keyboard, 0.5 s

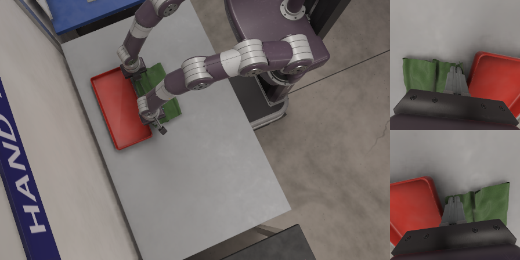R -266 1446 561, 0 100 0, 92 1 38, 2. L -183 1446 365, 1 100 0, -92 1 -39, 2. Base. Camera 1462, -1 98 22, 100 1 0

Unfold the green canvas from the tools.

R> d43 r73 w18 z3 L> d40 r73 w17 z3
